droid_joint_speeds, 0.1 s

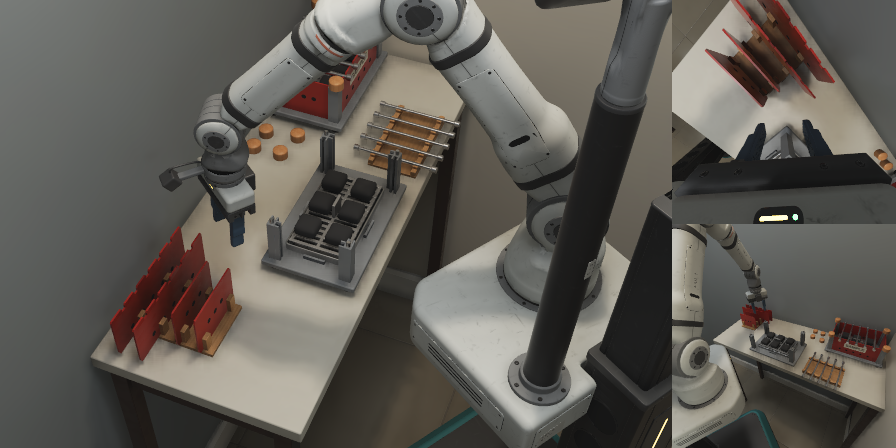R joints -46 30 108 -1 39 -40, 425 371 150, 4 2 -100, 100 -6 4, 52. Torso joints 545. Base. Camera -520 819 1271, 56 -39 -73, -57 -82 0

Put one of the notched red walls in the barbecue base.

[-0.16, 0.25, -0.37, -0.01, 0.20, -0.46, 0.53, 0.000, 0.000, 0.000, 0.00]
